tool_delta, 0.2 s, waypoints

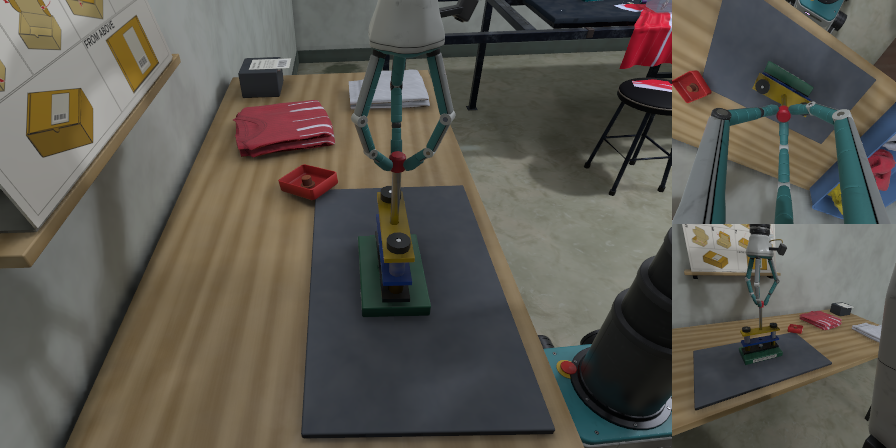R 68 310 498, 0 100 0, -1 0 -100, 17, tips 0 -16 199, 13 7 198, -13 7 198. Camera 542, -2 64 77, 100 4 0

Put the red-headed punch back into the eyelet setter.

R501500507500500500485t500509497i489493496m511493496
